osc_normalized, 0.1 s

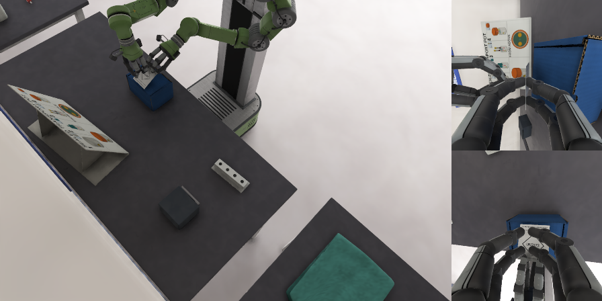R 579 6 201, 0 21 -98, 2 -98 -21, 4, tips 19 -10 146, 18 10 147, -18 10 147, -18 -10 147. L 508 2 161, 93 2 -38, -38 -1 -93, 0, tips 18 3 146, 18 -8 146, -18 -7 146, -18 4 145. Base. Camera 1060 875 1372, -38 -27 -89, -71 70 9

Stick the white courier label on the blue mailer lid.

[-0.016, 0.001, -0.035, 0.000, 0.000, 0.000, 0.93, 0.000, 0.000, 0.000, 0.000, 0.000, 0.000, 0.000, 0.000, 0.000, 0.000, 0.000, 0.000, -0.003, 0.000, -0.016, 0.008, 0.013, 0.014, 1.00, 0.000, 0.000, 0.000, 0.000, 0.000, 0.000, 0.000, 0.000, 0.000, 0.000, 0.000, 0.000, 0.000, 0.000, 0.000]
